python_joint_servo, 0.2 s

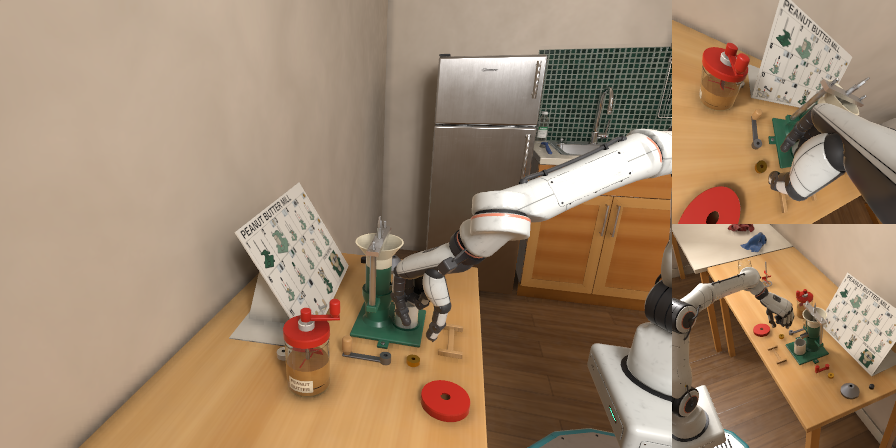R joints -33 9 98 -59 75 60, 599 217 94, -1 -1 -100, 84 -55 0, 25, tips 21 34 177, 21 98 178, 9 62 106, -14 57 94, -30 55 85. Torso joints 305. Base. Camera 545 945 568, 28 -90 -34, -96 -29 -1
arm.servo_j([-0.581, 0.162, 1.702, -1.035, 1.305, 1.048])
arm.gripper.move(0.025)
arm.move_thumb(0.021, 0.034, 0.177)
arm.move_index(0.021, 0.098, 0.178)
arm.move_middle(0.009, 0.062, 0.106)
arm.move_ring(-0.014, 0.057, 0.094)
arm.move_little(-0.030, 0.055, 0.085)
torso.move(0.305)
base.move(0.000, 0.000, 0.000)

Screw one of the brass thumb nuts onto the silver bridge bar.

arm.servo_j([-0.583, 0.192, 1.714, -1.040, 1.278, 1.113])
arm.gripper.move(0.024)
arm.move_thumb(0.021, 0.035, 0.177)
arm.move_index(0.021, 0.099, 0.178)
arm.move_ring(-0.015, 0.057, 0.094)
arm.move_little(-0.029, 0.055, 0.085)
